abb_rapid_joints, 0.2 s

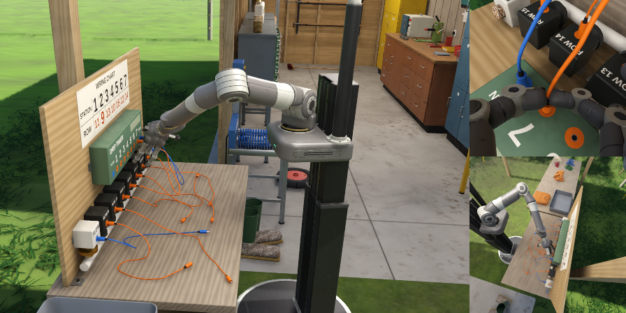R joints -41 69 -61 112 -35 -5 -36, 674 -250 263, 45 -69 -57, 16 69 -71, 0, tips 0 -12 156, 30 95 176, 0 10 159, -30 96 176. Torso joints 942. Base. Camera 589 1739 1005, -15 -91 -38, -99 15 3
MoveAbsJ [-40.9,68.9,-61.3,111.6,-35.2,-4.9,-36.4], vmax, fine, tool0;
g_MoveTo 0.0;
Set_thumb [0.0,-12.1,156.4];
Set_index [30.3,95.0,175.5];
Set_middle [0.0,9.8,158.7];
Set_ring [-30.3,95.6,176.3];
Set_torso [941.8];
Set_base [0.0,0.0,0.0];

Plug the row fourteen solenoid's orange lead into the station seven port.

MoveAbsJ [-40.5,68.7,-61.0,110.9,-35.6,-4.3,-36.6], vmax, fine, tool0;
Set_thumb [0.0,2.9,146.4];
Set_index [30.3,100.0,173.5];
Set_middle [0.0,-15.7,140.7];
Set_ring [-30.3,100.6,173.3];
Set_base [0.2,0.0,0.0];
